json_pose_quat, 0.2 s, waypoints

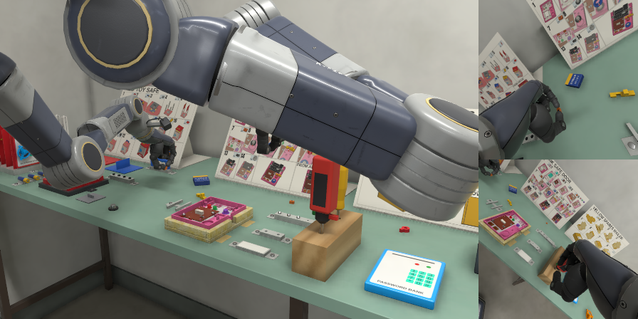R 406 -171 241, 0 0 -100, 99 17 0, 4, tips 18 33 106, 18 61 108, 6 44 74, -10 40 66, -21 39 59. L 658 341 69, 9 2 -100, -99 -14 -9, 2, tips 18 -34 107, 18 -57 108, 7 -45 63, -10 -43 56, -22 -42 51. Base. Camera -206 -532 428, 79 55 -27, 57 -82 -1
{"right": {"position": [0.406, -0.171, 0.241], "rotation": [0.001, 0.644, 0.765, 0.001], "gripper": 0.004, "thumb": [0.018, 0.033, 0.106], "index": [0.018, 0.061, 0.108], "middle": [0.006, 0.044, 0.074], "ring": [-0.010, 0.040, 0.066], "little": [-0.021, 0.039, 0.059]}, "left": {"position": [0.658, 0.341, 0.069], "rotation": [0.037, -0.753, 0.656, -0.027], "gripper": 0.002, "thumb": [0.018, -0.034, 0.107], "index": [0.018, -0.057, 0.108], "middle": [0.007, -0.045, 0.063], "ring": [-0.010, -0.043, 0.056], "little": [-0.022, -0.042, 0.051]}, "base": [0.000, 0.000, 0.000]}

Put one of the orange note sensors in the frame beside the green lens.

{"right": {"thumb": [0.018, 0.032, 0.106], "index": [0.019, 0.061, 0.108], "ring": [-0.010, 0.041, 0.065]}, "left": {"position": [0.654, 0.326, 0.078], "rotation": [0.029, -0.706, 0.708, -0.025], "gripper": 0.000, "thumb": [0.018, -0.040, 0.104], "index": [0.020, -0.050, 0.104], "middle": [0.007, -0.044, 0.063], "ring": [-0.010, -0.044, 0.055], "little": [-0.021, -0.042, 0.050]}, "base": [0.001, 0.000, 0.000]}
